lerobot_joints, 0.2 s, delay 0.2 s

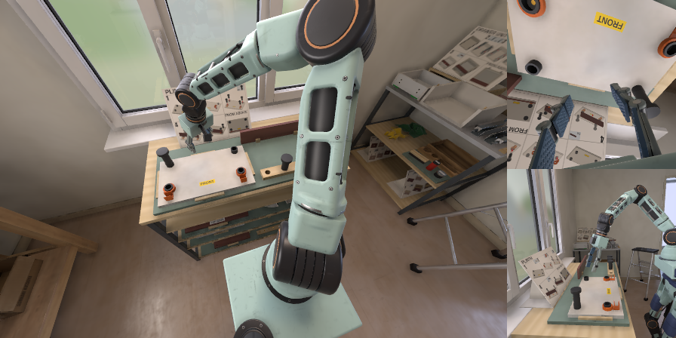R joints 31 36 64 109 -54 43 29, 554 167 186, 33 11 -94, -49 87 -8, 71. Torso joints 426. Base. Head -17 52. Camera -8 113 675, 59 -18 -79, -30 -95 0
{"j1.pos": 30.7, "j2.pos": 36.1, "j3.pos": 63.7, "j4.pos": 108.7, "j5.pos": -53.6, "j6.pos": 43.0, "j7.pos": 29.0, "grip.pos": 51, "t1.pos": 425.8, "forward.pos": 0.0, "left.pos": 0.0, "turn_left.pos": 0.0, "pan.pos": -17.4, "tilt.pos": 51.9}

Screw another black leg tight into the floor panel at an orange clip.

{"j1.pos": 51.3, "j2.pos": 29.7, "j3.pos": 71.5, "j4.pos": 122.6, "j5.pos": -57.5, "j6.pos": 35.2, "j7.pos": 10.8, "grip.pos": 51, "t1.pos": 426.5, "forward.pos": 0.0, "left.pos": -0.1, "turn_left.pos": 0.0, "pan.pos": -17.4, "tilt.pos": 51.9}
